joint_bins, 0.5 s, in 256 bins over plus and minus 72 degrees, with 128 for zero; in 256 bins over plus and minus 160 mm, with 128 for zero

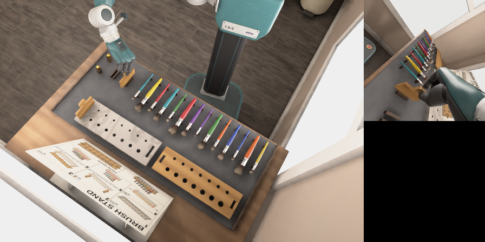R joints 71 115 -92 123 131 -42 -98, 323 -363 100, 35 -3 -94, 29 95 7, 0, tips 15 38 125, 16 57 126, 6 44 67, -10 40 60, -21 41 54. Torso joints 656. Base. Camera 849 -14 1083, -37 -7 -92, -31 95 6

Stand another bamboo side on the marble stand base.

123 125 153 135 116 123 156 0 128 128 128 128 128 128 128 128 128 128 129 127 128 128 128 128 128 128 128
